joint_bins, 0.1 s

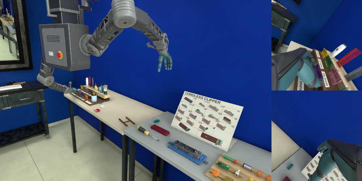R joints 38 126 -49 124 106 -34 8, 392 -509 1340, 0 0 -100, 100 0 0, 96, tips 15 -12 123, 21 106 124, 4 106 125, -13 107 122. L joints -11 22 19 64 -5 6 114, 471 589 933, 90 -23 -37, -19 -97 14, 28, tips 14 -17 125, 15 -76 126, 6 -45 63, -10 -42 56. Torso joints 617. Base. Camera -639 -1023 1534, 78 56 -30, 59 -81 3

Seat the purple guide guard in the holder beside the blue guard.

128 128 128 128 128 128 128 255 128 128 128 128 128 128 128 128 128 128 128 128 129 128 128 126 128 129 128 34 128 128 128 128 128 128 128 128 128 128 128 128 128 128 128 128
